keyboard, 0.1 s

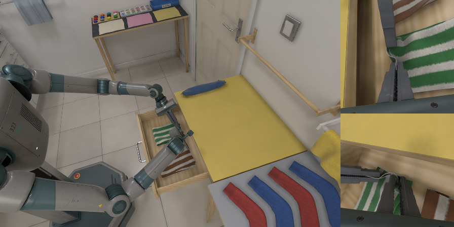R -21 963 621, 11 71 70, 45 59 -67, 11. L -48 963 687, 44 78 -44, -90 35 -27, 3. Base. Camera 1641, -7 77 63, 100 9 0

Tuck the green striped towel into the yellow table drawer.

R> d2 s2 z15 L> f1 s2 x3
